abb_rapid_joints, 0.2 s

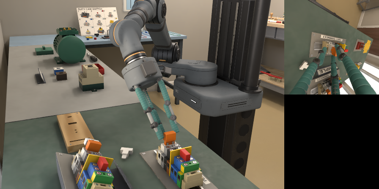R joints 43 -89 40 71 22 64 -48, 430 383 85, -16 58 -80, -80 39 45, 37. Torso joints 576. Base. Camera 756 975 437, -37 -86 -35, -92 40 1
MoveAbsJ [42.6,-89.0,39.8,71.5,21.7,64.5,-47.6], vmax, fine, tool0;
g_MoveTo 36.7;
Set_torso [576.3];
Set_base [0.0,0.0,0.0];

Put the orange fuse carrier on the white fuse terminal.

MoveAbsJ [42.2,-89.1,41.2,71.8,21.5,63.1,-47.1], vmax, fine, tool0;
g_MoveTo 22.2;
Set_base [0.0,0.1,0.0];
